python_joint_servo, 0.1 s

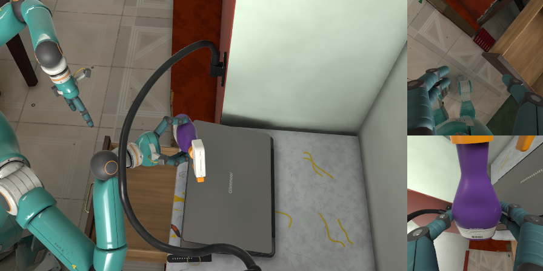R joints 27 78 65 136 -121 81 9, 514 -436 947, 96 -12 -25, -28 -47 -84, 73, tips 0 -43 145, 12 47 147, -12 47 147. L joints 138 41 -61 117 -82 87 13, 394 -89 788, 9 -30 -95, -12 -95 29, 93, tips 0 57 146, 12 -53 147, -12 -53 147. Torso joints 166. Camera 44 -980 2032, 39 39 -83, 75 -66 4
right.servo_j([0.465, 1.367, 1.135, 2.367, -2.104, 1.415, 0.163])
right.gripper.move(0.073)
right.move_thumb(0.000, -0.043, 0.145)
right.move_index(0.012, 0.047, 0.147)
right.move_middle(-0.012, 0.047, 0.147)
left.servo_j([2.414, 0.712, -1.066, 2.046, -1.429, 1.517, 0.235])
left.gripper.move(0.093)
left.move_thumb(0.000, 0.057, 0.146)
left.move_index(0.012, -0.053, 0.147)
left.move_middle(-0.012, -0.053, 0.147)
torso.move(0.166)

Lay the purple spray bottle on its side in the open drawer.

right.servo_j([0.484, 1.410, 1.157, 2.386, -1.993, 1.536, 0.328])
right.gripper.move(0.058)
right.move_thumb(0.000, -0.018, 0.140)
right.move_index(0.012, 0.024, 0.144)
right.move_middle(-0.012, 0.025, 0.145)
left.servo_j([2.380, 0.708, -1.074, 2.106, -1.497, 1.460, 0.260])
left.gripper.move(0.087)
left.move_thumb(0.000, 0.054, 0.146)
left.move_index(0.012, -0.049, 0.147)
left.move_middle(-0.012, -0.049, 0.147)
